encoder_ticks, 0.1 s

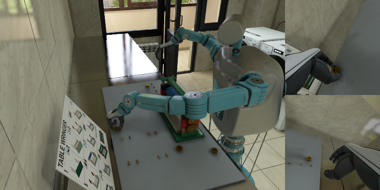R joints 117 96 -83 131 79 -69 53, 447 -375 184, 18 21 -96, 97 -21 14, 36, tips 15 22 125, 21 72 125, 4 72 125. L joints 102 27 -101 56 86 -47 18, 721 206 29, 0 0 -100, -97 26 0, 12, tips 15 -27 124, 15 -65 125, 7 -44 65. Torso joints 240. Base. Camera 560 1052 713, 2 -87 -50, -100 -1 -2
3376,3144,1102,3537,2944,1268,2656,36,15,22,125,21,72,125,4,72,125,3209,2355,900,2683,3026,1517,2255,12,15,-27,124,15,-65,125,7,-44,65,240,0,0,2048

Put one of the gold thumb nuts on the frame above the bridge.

3376,3144,1102,3537,2944,1268,2656,36,15,22,124,21,72,125,4,73,125,3264,2375,867,2758,3014,1502,2336,0,16,-39,121,17,-54,122,7,-44,63,240,0,0,2048
